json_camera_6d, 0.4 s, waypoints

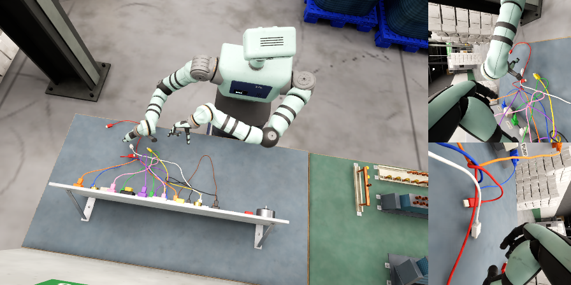R -455 -35 1304, -30 -9 95, -86 46 -23, 20, tips 13 17 91, 14 62 92, 5 37 62. L -167 -18 1106, -27 83 49, 94 35 -7, 61, tips 13 10 103, 13 -89 104, 5 -37 62. Base. Camera 1290, 6 -35 -93
{"right": {"position": [-0.455, -0.035, 1.304], "rotation": [0.413, 0.884, 0.221, -0.858, 0.458, -0.230], "gripper": 0.020, "thumb": [0.013, 0.017, 0.091], "index": [0.014, 0.062, 0.092], "middle": [0.005, 0.037, 0.062]}, "left": {"position": [-0.167, -0.018, 1.106], "rotation": [0.229, -0.440, 0.868, 0.935, 0.347, -0.071], "gripper": 0.061, "thumb": [0.013, 0.010, 0.103], "index": [0.013, -0.089, 0.104], "middle": [0.005, -0.037, 0.062]}, "base": [0.000, 0.000, 0.000]}

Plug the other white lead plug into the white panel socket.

{"right": {"position": [-0.437, -0.026, 1.300], "rotation": [0.295, 0.934, 0.203, -0.926, 0.331, -0.180], "gripper": 0.019, "thumb": [0.013, 0.017, 0.091], "index": [0.013, 0.061, 0.092], "middle": [0.005, 0.037, 0.062]}, "left": {"position": [-0.167, -0.017, 1.106], "rotation": [0.229, -0.440, 0.868, 0.935, 0.347, -0.071], "gripper": 0.061, "thumb": [0.013, 0.010, 0.104], "index": [0.013, -0.089, 0.104], "middle": [0.005, -0.037, 0.062]}, "base": [0.000, 0.000, 0.000]}
